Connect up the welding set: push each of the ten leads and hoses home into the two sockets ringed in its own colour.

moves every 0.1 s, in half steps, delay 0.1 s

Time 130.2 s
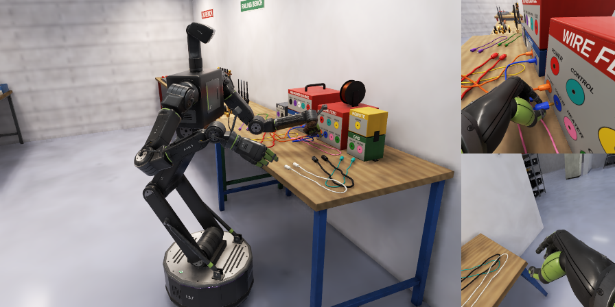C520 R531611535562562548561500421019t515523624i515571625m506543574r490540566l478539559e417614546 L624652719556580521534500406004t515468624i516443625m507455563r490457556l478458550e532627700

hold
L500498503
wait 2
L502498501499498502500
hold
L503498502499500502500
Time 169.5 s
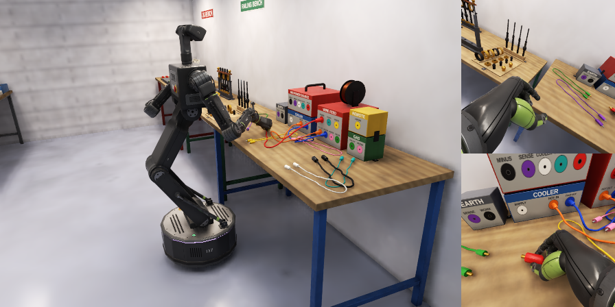C520 R556658794508575566599500488007t515532624i515563625m507545562r490542556l478542551e497634696 L433624874572557461452500412019t514477624i515429625m506457574r490460566l479461559e366620803

R546414489500522500500e535482526
R566422482497532500500e537482540
R575432473496538502500e537480547
R575438466496542502500e534478548
R570444455496546502500e531476543
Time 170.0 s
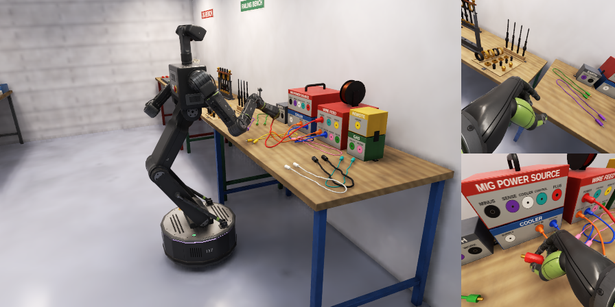C520 R571637789525576560592500462007t515532624i515563625m507545562r490542556l478542551e505630704 L433624874572557461452500412019t514477624i515429625m506457574r490460566l479461559e366620803

R566450444496546502500e531474535
R559456437496548502500e529474529
R553458432495550504500
R538456429495550504500
R522454427495552504500
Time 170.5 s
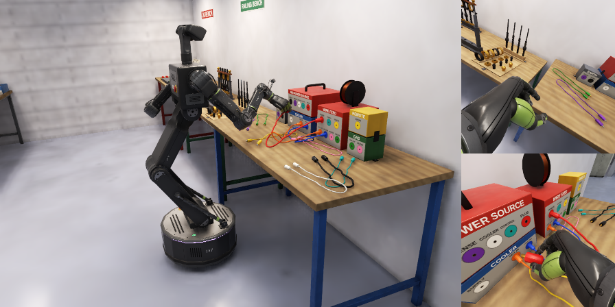C520 R588625773546579541566500425007t515532624i515563625m507545562r490542556l478542551e513623713 L433624874572557461452500412019t514477624i515429625m506457574r490460566l479461559e366620803

R510458433498554503500
R510468443498550503500
R527494473498530503500
R548516503e519476519
R543516512
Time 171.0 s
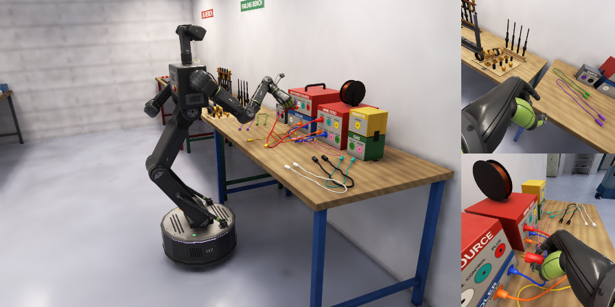C520 R595618760556581520534500406007t515532624i515563625m507545562r490542556l478542551e518617721 L433624874572557461452500412019t514477624i515429625m506457574r490460566l479461559e366620803

R528504509
R512498504
R503498500
hold
hold
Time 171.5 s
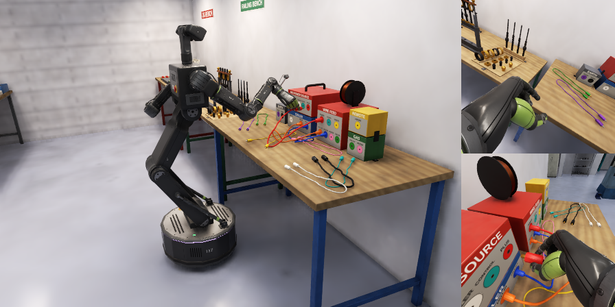C520 R600620761556581520534500406007t515532624i515563625m507545562r490542556l478542551e520613723 L433624874572557461452500412019t514477624i515429625m506457574r490460566l479461559e366620803

R504500501500502500500
R510500503
R518498506500504497500
R524498508501504496500
R526500509501504498500
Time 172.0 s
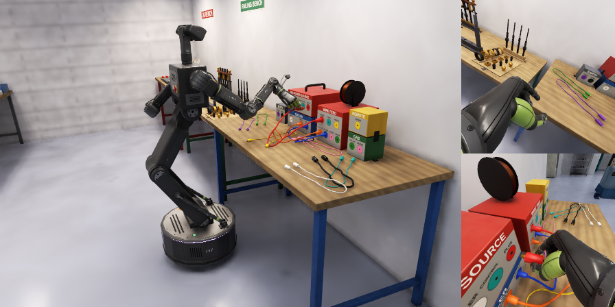C520 R603620763557580519532499405007t515532624i515563625m507545562r490542556l478542551e521612725 L433624874572557461452500412019t514477624i515429625m506457574r490460566l479461559e366620803

R522498507501504498500
R515498503
R509498502
hold
R501498498
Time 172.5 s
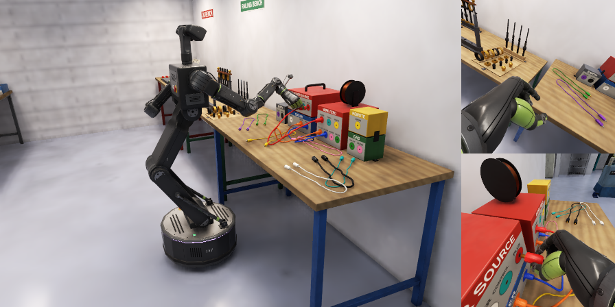C520 R608620764558579518530500404007t515532624i515563625m507545562r490542556l478542551e522608728 L433624874572557461452500412019t514477624i515429625m506457574r490460566l479461559e366620803

hold
hold
R500498497
hold
R498498496
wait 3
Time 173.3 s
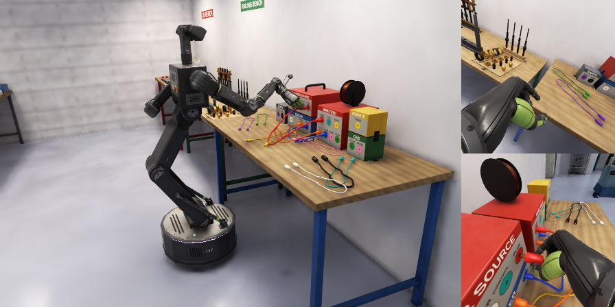C520 R608620764558579518530500405007t515532624i515563625m507545562r490542556l478542551e522608728 L433624874572557461452500412019t514477624i515429625m506457574r490460566l479461559e366620803

R502498497
R504496498499500502500
R504496498
R504498501
R506500499
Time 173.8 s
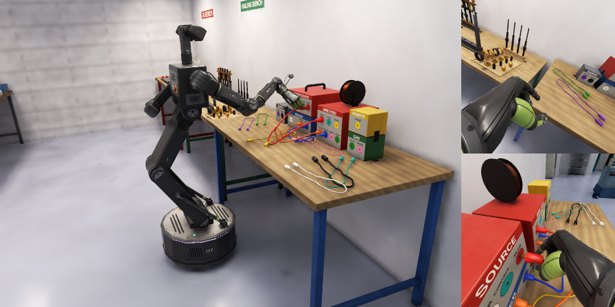C520 R609620764558580517530499405007t515532624i515563625m507545562r490542556l478542551e523608729 L433624874572557461452500412019t514477624i515429625m506457574r490460566l479461559e366620803

R506498499
hold
hold
hold
hold
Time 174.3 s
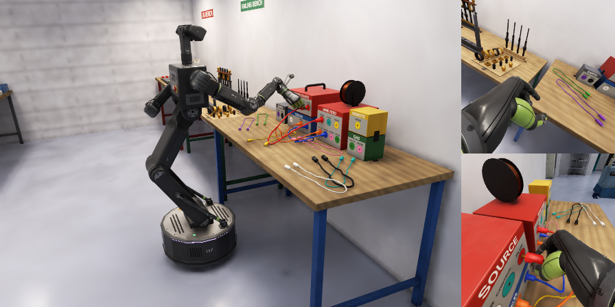C520 R610620765558580518530499405007t515532624i515563625m507545562r490542556l478542551e523607729 L433624874572557461452500412019t514477624i515429625m506457574r490460566l479461559e366620803

R503498500
R506498502
R509498504
R509498504
R511500506
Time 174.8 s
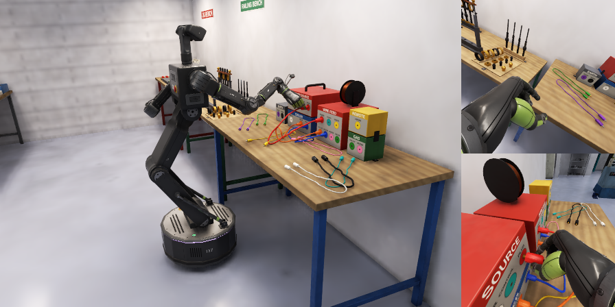C520 R611620765558580517529499404007t514533624i515563625m507545562r490542556l478542551e523606730 L433624874572557461452500412019t514477624i515429625m506457574r490460566l479461559e366620803

R511500506
R509498504
hold
R508500503t508536482i508462479r500501500
hold
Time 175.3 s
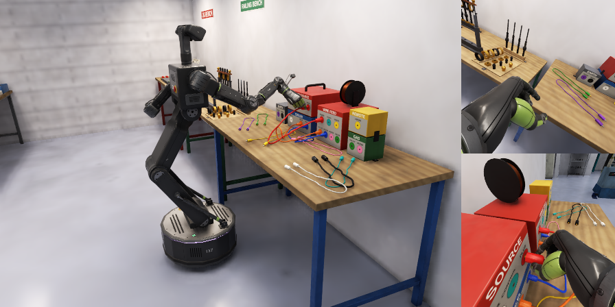C520 R611620765558580517529499404007t514533623i515563625m507545562r490542556l478542551e524605732 L433624873572557461452500412019t514477624i515429625m506457574r490460566l479461559e366620803

hold
R509500504
R511500508
R514500511
R519500511
